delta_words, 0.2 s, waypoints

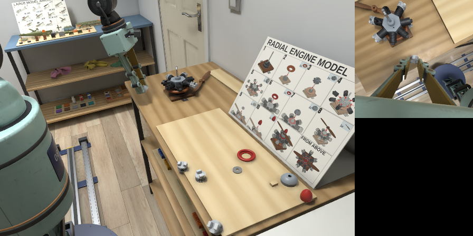R -192 470 1010, 23 97 -1, -24 5 -97, 28. Camera 1353, -5 53 84, 100 9 0

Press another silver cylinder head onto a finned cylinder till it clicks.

R left 8 away 20 tipnear 2 ccw 4 tipright 9 close 2
